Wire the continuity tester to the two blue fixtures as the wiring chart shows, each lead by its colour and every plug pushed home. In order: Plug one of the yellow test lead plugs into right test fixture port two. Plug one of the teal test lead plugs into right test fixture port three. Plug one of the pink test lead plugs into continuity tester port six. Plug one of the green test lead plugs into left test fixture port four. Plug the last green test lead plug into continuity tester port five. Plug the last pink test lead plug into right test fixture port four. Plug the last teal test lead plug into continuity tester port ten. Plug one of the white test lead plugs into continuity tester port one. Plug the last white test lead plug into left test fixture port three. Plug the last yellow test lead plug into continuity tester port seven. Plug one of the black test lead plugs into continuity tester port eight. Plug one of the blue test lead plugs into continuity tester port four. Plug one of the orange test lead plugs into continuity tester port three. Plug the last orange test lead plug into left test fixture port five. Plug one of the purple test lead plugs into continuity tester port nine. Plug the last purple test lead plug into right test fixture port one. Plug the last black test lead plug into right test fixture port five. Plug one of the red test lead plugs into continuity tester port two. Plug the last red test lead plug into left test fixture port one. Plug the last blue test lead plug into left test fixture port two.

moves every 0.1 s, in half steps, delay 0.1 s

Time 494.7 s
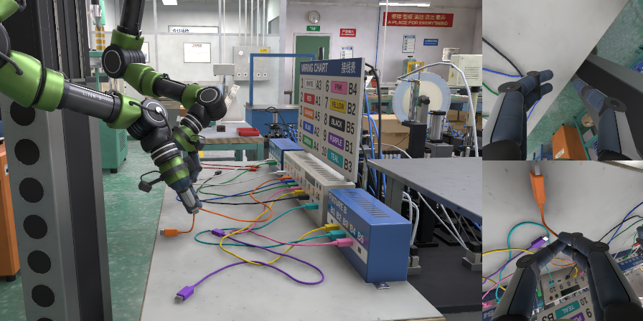C512 R473580483535582545462469587000t500497645i512502645m488504647e390490425 L458575523485598489420482443029t500524645i512477647m488477647e410494578

R481502509546508451500t500529480
R485516506534504467500
R493526505
R496524503
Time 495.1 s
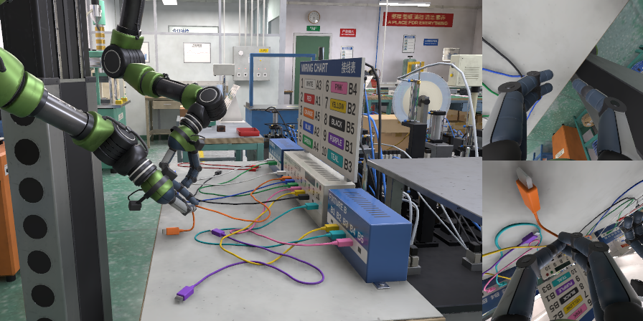C512 R471580484554560559456460581000t500497645i512502645m488504647e391485413 L458575522485598489420482443029t500524645i512477647m488477647e410494578

hold
hold
hold
hold
